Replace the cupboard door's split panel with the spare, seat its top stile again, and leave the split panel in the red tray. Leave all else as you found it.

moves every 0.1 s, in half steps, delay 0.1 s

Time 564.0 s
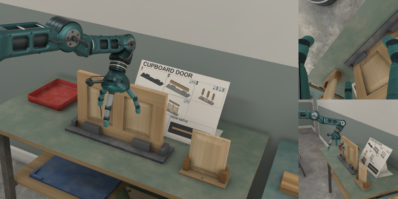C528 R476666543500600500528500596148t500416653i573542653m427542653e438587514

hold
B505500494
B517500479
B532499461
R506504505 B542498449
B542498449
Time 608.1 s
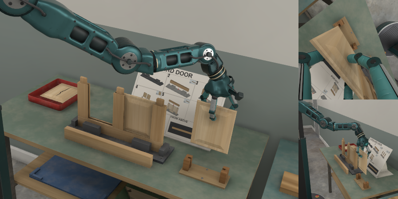C528 R563658531501600499400501494046t500456653i505503650m462522652e483599507

Re500474500
hold
hold
R500496500
hold
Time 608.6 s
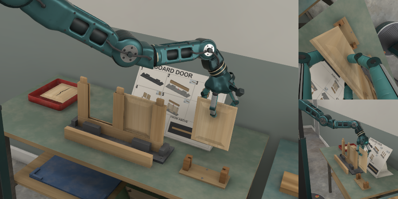C528 R563655531501600499400501494046t500456653i505503650m462522652e483593507

R499496501
R491492513
R482486529501502501500
R466478553503506500500
R452468572501508499500
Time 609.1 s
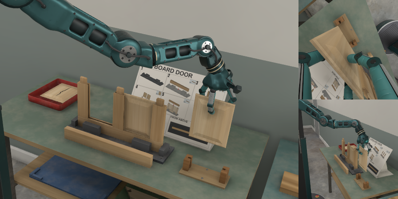C528 R560654535500600500400500495046t500456653i505503650m462522652e482594509

R438462587501508499500
R430458593503508497500
R422458591503506497500
R414458584
R407458578
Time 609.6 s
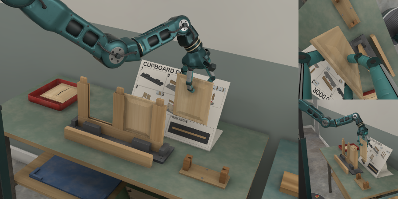C528 R543644558503600502400503502046t500456653i505503650m462522652e471600519

R402462571499498504500
R397462564499496504500
R394462559497494503500
R391464556497492503500
R391464553499492501500
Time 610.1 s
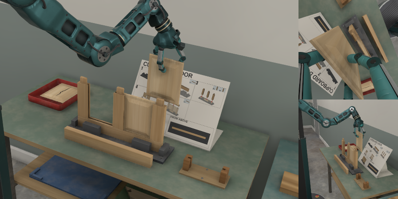C528 R516634576502600501400502499046t500456653i505503650m462522652e459604529

R388466550500494500500
R387468546500494500500
R385472542
R380474538499496501500
R379482534497498500500
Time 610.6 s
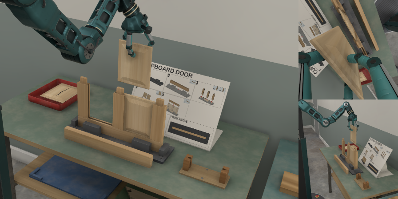C528 R487626588503600502400503494046t500456653i505503650m462522652e445606537

R380488530
R394502523497500500500
R414512515
R445518507
R472516504
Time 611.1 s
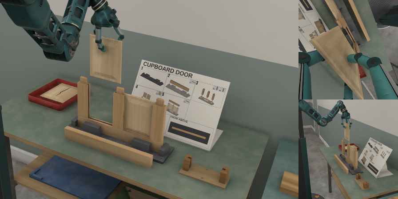C528 R460626595503600500400503493046t500456653i505503650m462522652e430607541

R493510502
hold
hold
R499498499
hold
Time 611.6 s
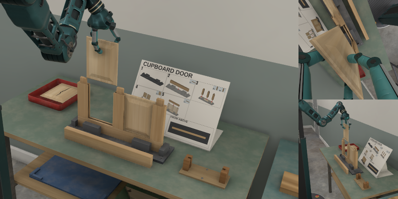C528 R458628595503600500400503493046t500456653i505503650m462522652e427608540

R499508499
R501520499503502500500
R501532499
R501536499
R500532500
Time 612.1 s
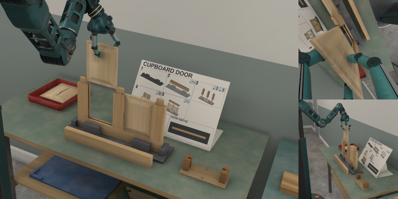C528 R458633595503600501400503494046t500456653i505503650m462522652e427610538

R499526499
hold
R499504499
hold
hold
R500512500
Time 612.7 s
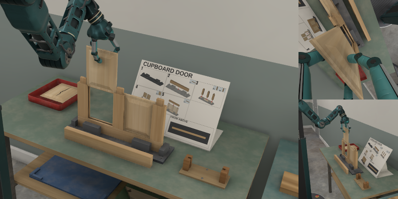C528 R458638595503600501400503494046t500456653i505503650m462522652e427612536

R500526500
R501546499
R501558499
R501568499501498499500
R500570500
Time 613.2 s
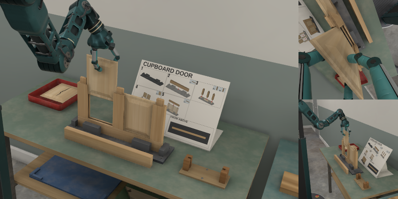C528 R458649595503600501400503494046t500456653i505503650m462522652e426614533

R500572500
R500572500
R500572500
R500570500500500500500
R500558500
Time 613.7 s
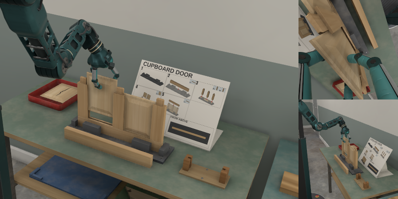C528 R458668595503600501400503494046t500456653i505503650m462522652e425617529

R500546500
R499534499
R499522499
R500510500
hold
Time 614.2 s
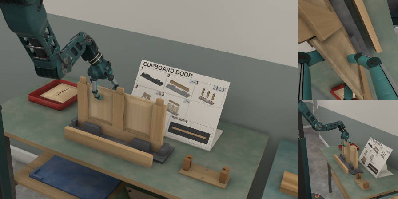C528 R458678595503600501400503494046t500456653i505503650m463522652e425618529

hold
Rt500489500i506504501m490506500
Rt500477499i508504500m482511500
Rt500473498m482511500
Rt500477497i508505499m482511498
Rt500489500i511506502m488507499
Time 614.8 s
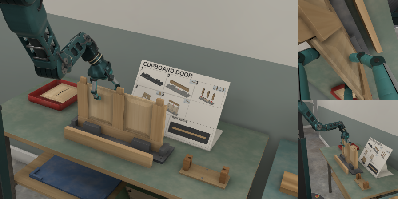C528 R458678595503600501400503494074t500437652i511506649m448530653e425618529

Ri508505503
Rt500498502m495503501
Rt500495501m496502501
Rt500495500
hold
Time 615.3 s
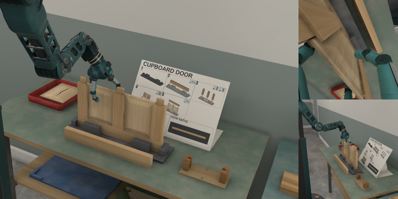C528 R458678595503600501400503494101t500424653i521512652m435538652e425618529

hold
R500490500
R500476500
R500456500
R500440497
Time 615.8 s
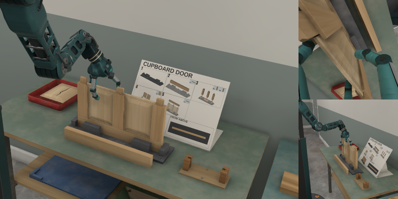C528 R458675595503600501400503494104t500420652i521512652m434538653e425618529

R501424499500502500500
R501418493
R500428476500502503500
R499452453499502504500
R497482428498502506500
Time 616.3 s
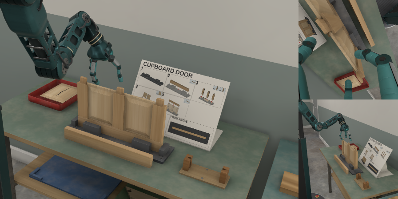C528 R458656592503600502400503495104t500420652i521512652m434538653e425618529

R496510411
R502544416497500503500
R512572433497498500500
R520596448497498500500
R526610456
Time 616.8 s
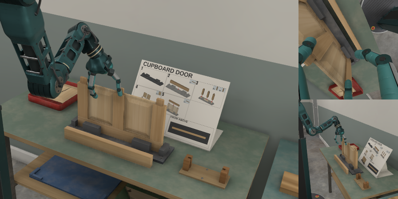C528 R459665572500600500400500495104t500420652i521512652m434538653e424626512

R527616460500498500500
R526614464
R521606470501498499500
R516594476501498499500
R509572487
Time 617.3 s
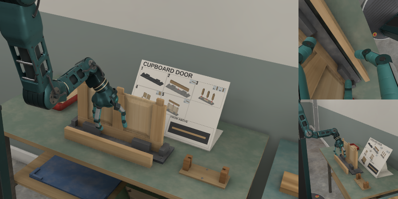C528 R465694563500600499400500493104t500420652i521512652m434538653e423630501

R505554494
R501534501
R500522500
R500510500
hold
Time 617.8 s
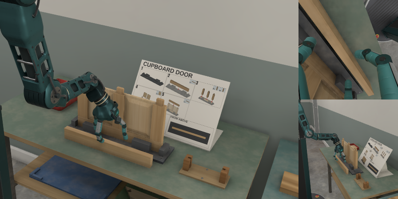C528 R466706562500600500400500493104t500420652i521512652m434538653e424629502

R500500500
hold
R500504500
R500516500
R500532500
R500540500
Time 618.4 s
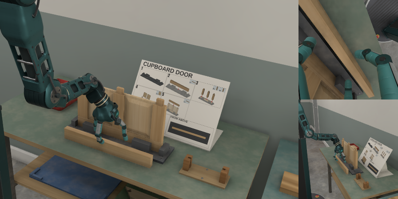C528 R466707562500600500400500493104t500420652i521512652m434538653e424629503

R500540500
R500532500
R500524500
R500512500
hold
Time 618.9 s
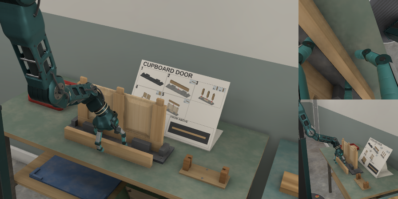C528 R466716562500600500400500493104t500420652i521512652m434538653e426628507

hold
hold
Rt500511500i491495500m507496500
Rt500516501i488493497m510494501
Rt500516501i488493497m510494501
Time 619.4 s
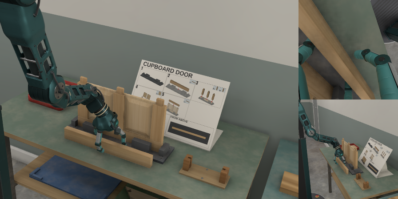C528 R466717562500600500400500493095t500426653i518510653m437536653e426628507

Rt500513500i487492495m509495500
Rt500510499i488493495m508496499
Rt500512497
Rt500512497i492495496m507496499
Ri487493492m509495499
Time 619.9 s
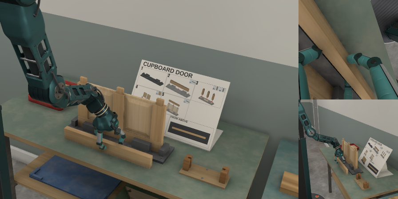C528 R466717562500600500400500493065t500444652i505503649m447530652e426628507

Rt500506500i486492490m510494499
Rt500502501i485491488m510494499
Rt500499503m510494500
Rt500499503
R501498499
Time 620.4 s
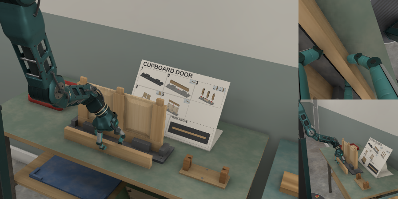C528 R466717562500600500400500493063t500444653i505503649m450529652e426628507

R501494499
R501488501
R500478503
R500466503
R500446503
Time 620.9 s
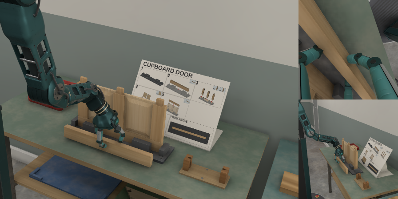C528 R466714562500600500400500493063t500443654i505503649m451528652e425628506

R502426507
R506400514
R510382519
R510372522
R510370525
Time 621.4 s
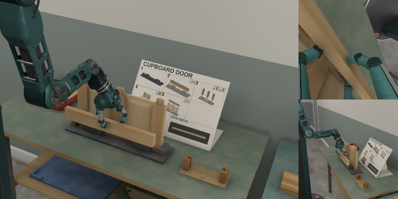C528 R468690565501600500400501493063t500443654i505503649m451528652e424629502

R510368528
R513370530
R519376541
R526390552
R531418562500502500500
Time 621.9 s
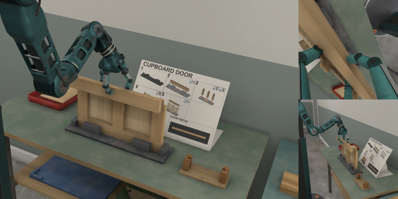C528 R471658573500600500400500493063t500443654i505503649m451528652e429625513

R529450561501502499500
R522486544
R513508525
R505518507
R500514500
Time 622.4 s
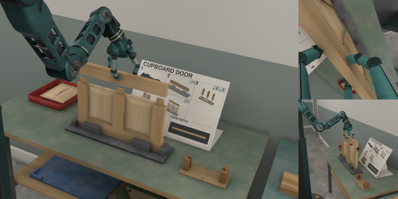C528 R477651585501600500400501493063t500443654i505503649m451528652e434617526

R498508496
R499502499
hold
hold
R500500500
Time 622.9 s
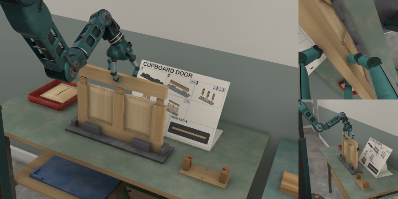C528 R477653584501600501400501493063t500443654i505503649m451528652e434618526

R503504500
R503506500
R501506499
R500510500
R500512500
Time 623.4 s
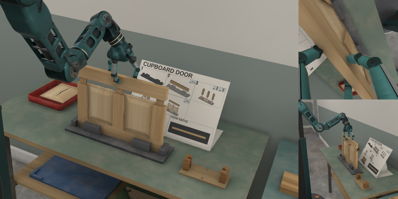C528 R477654584501600501400501493063t500443654i505503649m451528652e434618525

hold
hold
hold
R499504499
R499510499
R499514499
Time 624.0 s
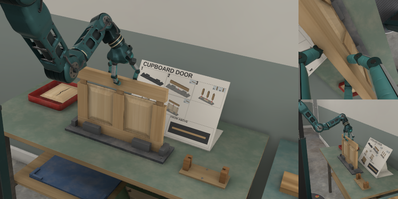C528 R477656585501600501400501493063t500443654i505503649m451528652e434618525

R500514500
R500514500501500499500
R499512499
R499510499
R500506500
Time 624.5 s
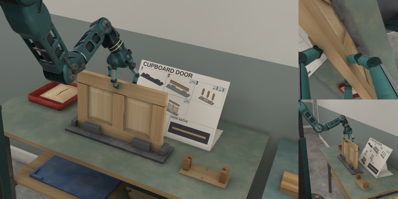C528 R477661584501600501400502493063t500443654i505503649m451528652e433619524

R500502500
hold
hold
Rt500486499i508504500m489506500
Rt500479497m485509499
Rt500474495i508504500m482511497
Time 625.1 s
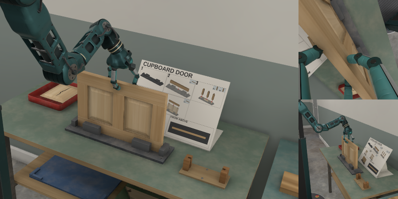C528 R477661585502600501400502493065t500441654i505503648m450529652e433619524

R500502500t500485497i510506501m487507498
Rt500494500i511506503m494503500
Ri508505504m498501502
Rt500502502m501499502
Rt500503501
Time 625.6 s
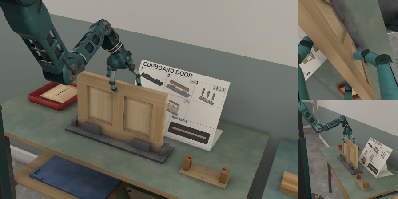C528 R477662585502600501400502493106t500417651i519511651m432539651e433619524

hold
hold
R500490500t500501500
R499478499
R500460500
R499448499
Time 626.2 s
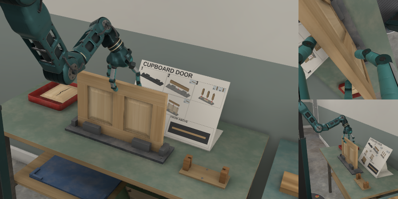C528 R477659584502600501400502493104t500421652i521512652m433539652e433619524

R494438489499500501500
R483436474497498503500
R467448452497496503500
R457466435500496500500
R461478439508498494500
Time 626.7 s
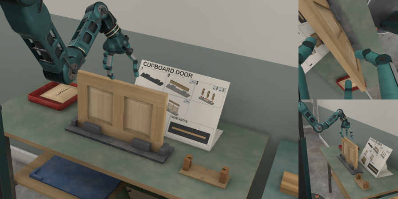C528 R472644578501600501400501492104t500421652i521512652m433539652e433619524

R473484455518502486500
R486488474522502485500
R494492489523502486500
R498494496519502488500
R499496499515502489500
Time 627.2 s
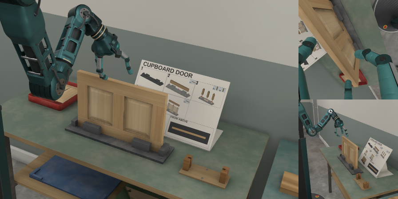C528 R467640570512598518401514494104t500421652i521512652m433539652e426627511

R499496499512502492500
R499496499510500495500
hold
R500500500501500499500
hold
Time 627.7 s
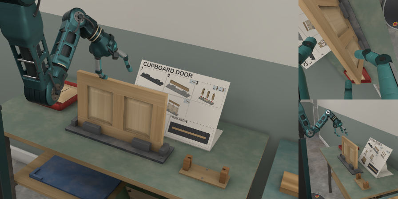C528 R467639570518595526402519496104t500421652i521512652m433539652e423629505

hold
hold
hold
hold
hold
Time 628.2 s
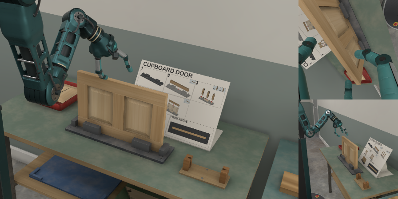C528 R467639570518595526402520496104t500421652i521512652m433539652e423629505

hold
hold
hold
hold
hold
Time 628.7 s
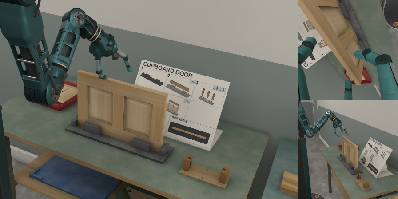C528 R467639570518595526402520496104t500421652i521512652m433539652e423629505

done
